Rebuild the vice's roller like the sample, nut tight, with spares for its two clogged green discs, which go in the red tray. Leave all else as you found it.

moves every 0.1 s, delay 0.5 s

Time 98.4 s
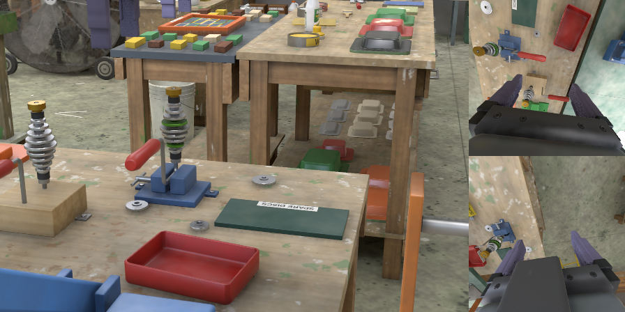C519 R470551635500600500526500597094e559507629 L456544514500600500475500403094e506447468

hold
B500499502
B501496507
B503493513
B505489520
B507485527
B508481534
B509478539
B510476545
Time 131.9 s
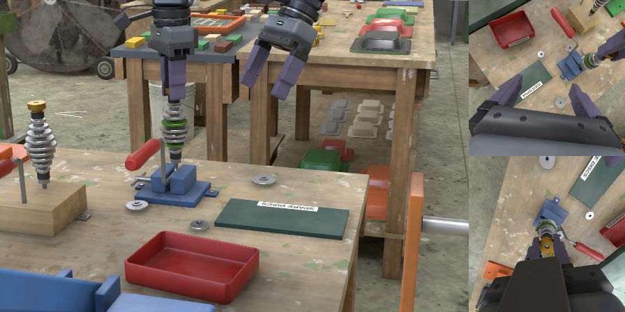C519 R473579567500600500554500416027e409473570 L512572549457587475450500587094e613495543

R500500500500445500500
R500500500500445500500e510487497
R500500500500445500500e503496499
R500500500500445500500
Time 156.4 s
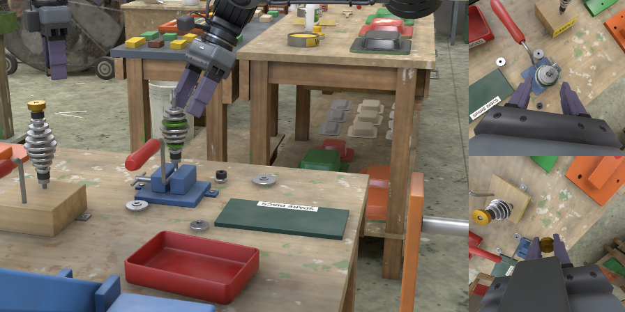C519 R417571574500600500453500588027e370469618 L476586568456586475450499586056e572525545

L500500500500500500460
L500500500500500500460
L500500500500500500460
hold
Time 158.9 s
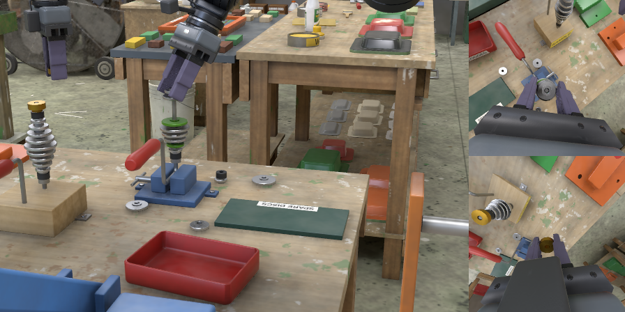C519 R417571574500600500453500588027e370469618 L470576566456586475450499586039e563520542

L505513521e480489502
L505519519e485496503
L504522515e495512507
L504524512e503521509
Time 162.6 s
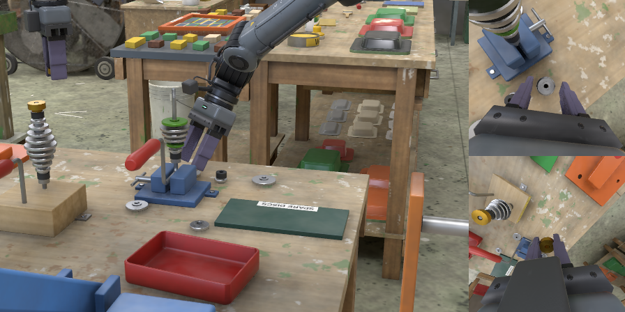C519 R417571574500600500453500588027e370469618 L478618588457587475450500586053e548519544

L481479465
L477492470
L477501478
L483505488
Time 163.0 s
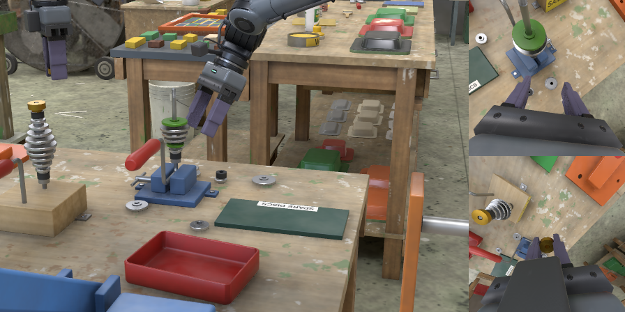C519 R417571574500600500453500588027e370469618 L483598583457587475450499586062e561516539

L489504493
L495502497
hold
hold
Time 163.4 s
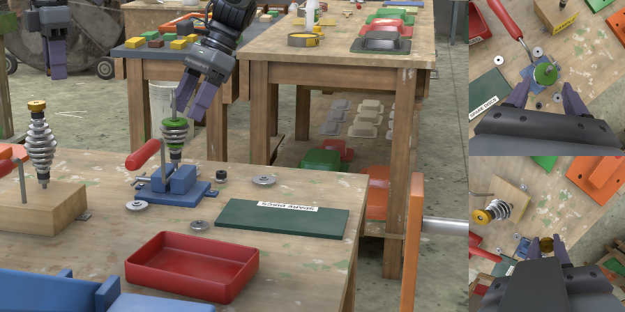C519 R417571574500600500453500588027e370469618 L476589569457587475450500586062e563511536

L500500500500500500460
L500500500500500500460
L500500500500500500460
hold
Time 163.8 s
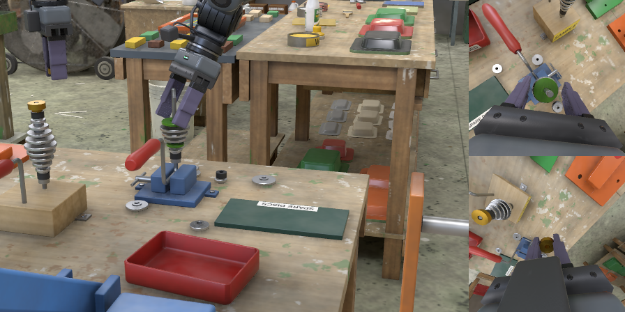C519 R417571574500600500453500588027e370469618 L470590565457587475450500586062e560511536

L500500500500500500460
L500500500500500500490
L500500500500500500490
L500500500500500500490
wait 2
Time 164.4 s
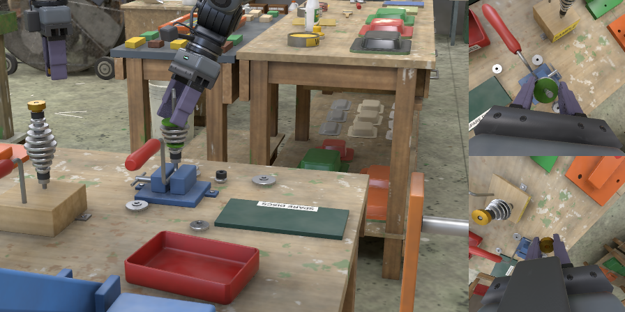C519 R417571574500600500453500588027e370469618 L470590565457587475450500586046e560511536

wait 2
L500495500
L501489500
L500477500
L500467500
L500460500
L501456499e488477493
L502461491499499500500e490465489
L502471480499498500500e499464489
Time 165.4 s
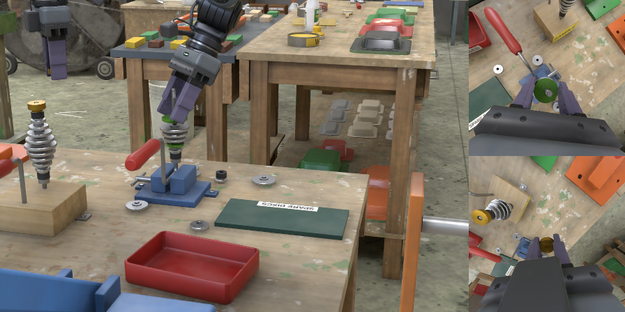C519 R417571574500600500453500588027e370469618 L470588565457587475450500586046e560510536

L503488466500497499500e516480492
L504502456501497500500
L504512451500497500500e533510500
L504518451500496500500e527512502
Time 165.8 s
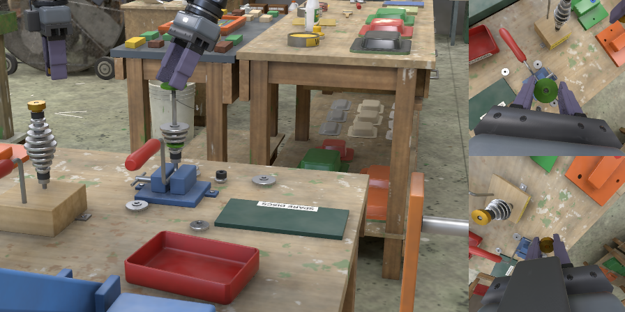C519 R417571574500600500453500588027e370469618 L470571565456586475450499586046e557504534

L504522453500496500500e521508502
L504524453499496501500e517506502
L504527456500496501500
L504529457500496500500
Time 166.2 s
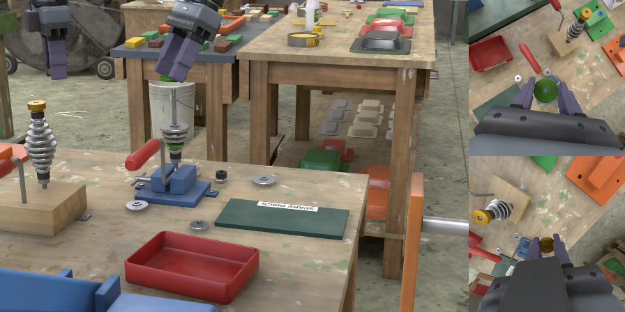C519 R417571574500600500453500588027e370468618 L472567549458587473446500584046e563494530

L503530457500496500500
L503531459500496500500
L503533460499496500500
L503534461499497500500
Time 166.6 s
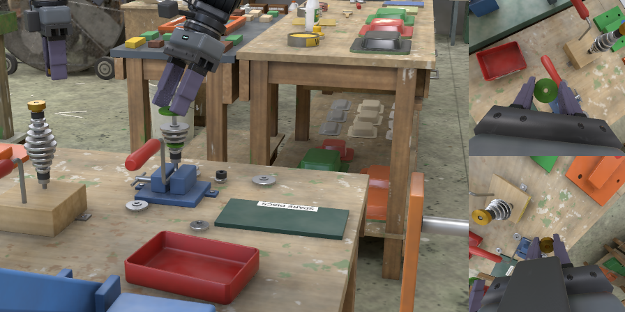C519 R417571574500600500453500588027e370469618 L473577528460587470441500581046e572498531

L503534463500497500500
L502533465500496500500
L502529469500496501500
L501524476500497501500
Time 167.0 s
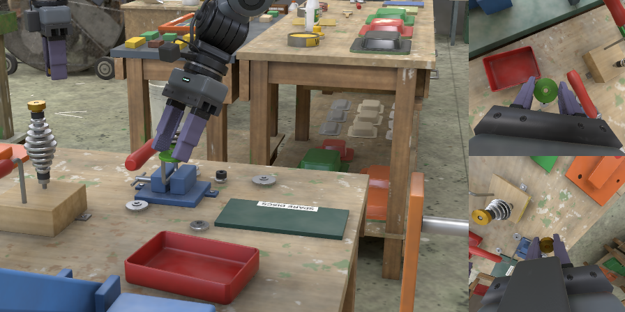C519 R417571574500600500453500588027e370469618 L475590509462587468436500577046e573502532

L501517484499497500500
L500510491
L501505496500498500500
L500501499500499500500
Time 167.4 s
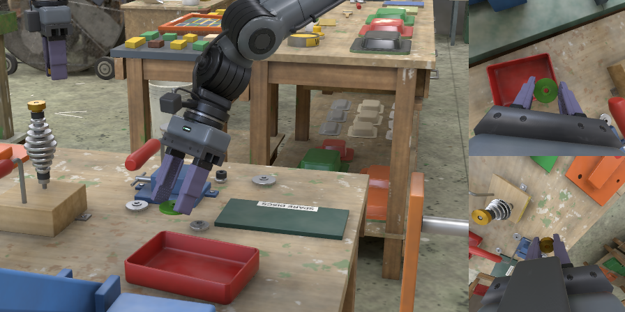C519 R417571574500600500453500588027e370469618 L476605492464587466432500573046e567508535

hold
hold
L500507500
L500515500
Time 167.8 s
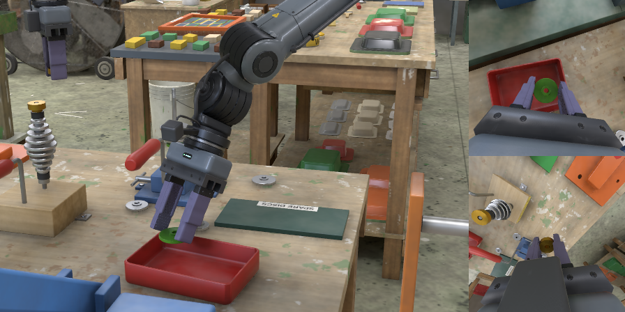C519 R417571574500600500453500588027e370469618 L477611486464586465430500571046e561512537

L500521501
L500522500
L500517500
L499515500500500500511
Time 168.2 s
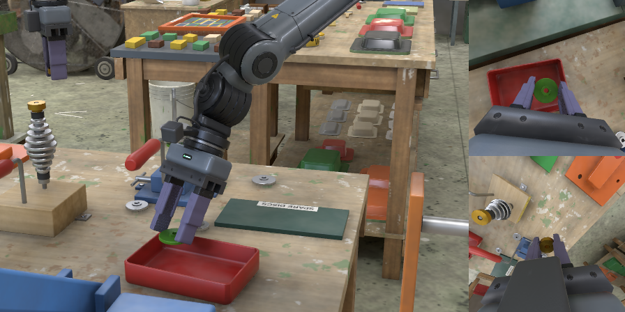C519 R417571574500600500453500588027e370469618 L476612486465586464429500571046e561512537

hold
hold
hold
hold
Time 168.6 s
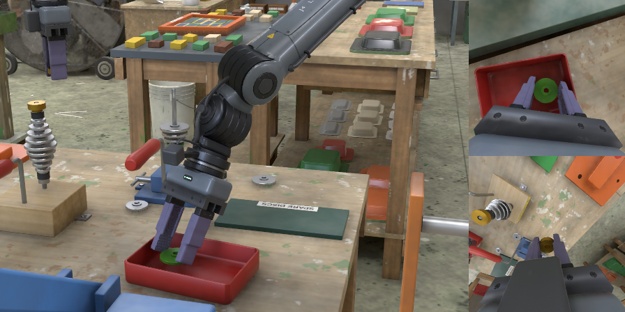C519 R417571574500600500453500588027e370469618 L477621486465587465429500571046e556517540

hold
L502493503500501500500
L506484507500502500500
L511473514500502500500
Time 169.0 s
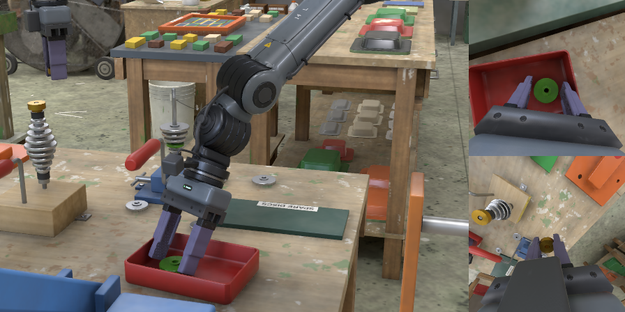C519 R417571574500600500453500588027e370469618 L476623486465586464429500571057e554519542

L513464522500503500500
L514461530500503500500
L514461536501503500500e538477491
L513465541501504500500
L512469544500504500513
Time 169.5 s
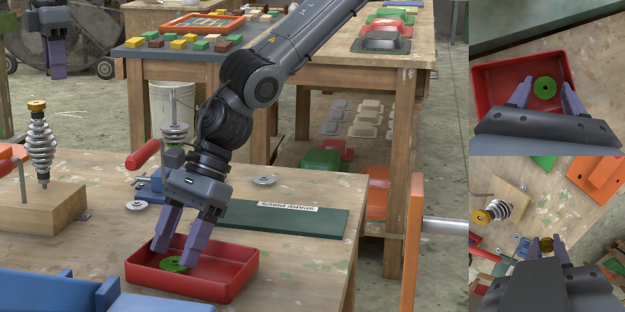C519 R417571574500600500453500588027e370469618 L477620487464586465430500572057e558517540

L510473548500503500500
L508476550501503500500
L505481552501504500500
L504484553500504499500
